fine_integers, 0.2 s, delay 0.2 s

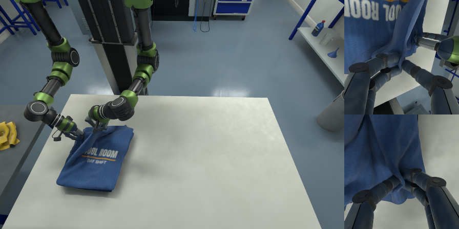R 406 -114 889, 0 7 -100, 0 -100 -7, 0, tips 0 -10 146, 12 5 147, -12 5 148. L 388 16 996, 0 -49 -87, 0 -87 49, 0, tips 0 8 144, 12 -11 145, -12 -6 146. Base. Camera 766 426 1677, -58 -6 -81, -11 99 0
40621,-11363,88876,-30675,18,19,0,0,-956,14601,1151,519,14746,-1152,457,14762,38842,1643,99561,26283,21,-65,0,0,800,14360,1151,-1110,14507,-1151,-601,14579,0,0,0

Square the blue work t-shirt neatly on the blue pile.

40728,-9230,89125,-29770,13,46,0,0,833,13737,1151,-936,14061,-1152,-985,14009,38997,2043,99684,26234,20,-16,0,0,-400,13810,1152,-300,14176,-1152,487,14112,6,-1,0
